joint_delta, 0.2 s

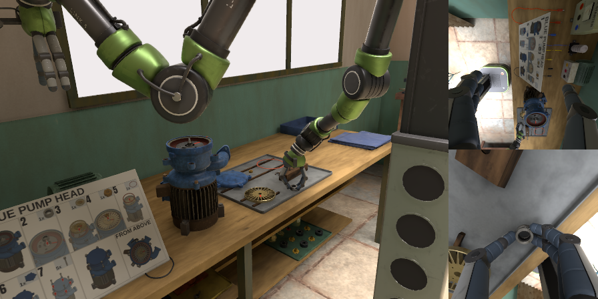R joints 25 8 48 50 -50 82, 457 -323 24, 0 0 -100, -75 -67 0, 22, tips 0 -20 145, 12 19 147, -12 19 146. L joints 42 26 117 30 -110 152, 474 509 538, 0 0 -100, 100 -7 0, 126, tips 0 75 145, 12 -74 147, -12 -74 147. Torso joints 824. Base. Camera -261 699 592, 71 -64 -31, -68 -73 -4

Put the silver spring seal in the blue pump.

R501495513495494507483t500518493i500487495m500488496 B500500500
